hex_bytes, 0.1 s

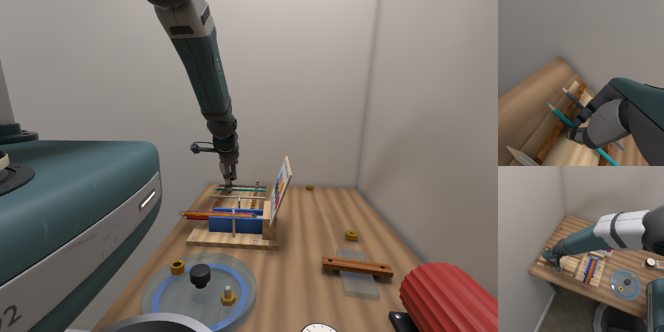R -62 273 769, 7 99 -8, 10 7 99, 0, tips 15 36 125, 16 54 126, 6 43 72. Base. Camera 1184, 0 25 97, 100 0 0

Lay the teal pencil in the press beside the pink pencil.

7FF8017FB800800800FFF800800800800800800800800800800800800
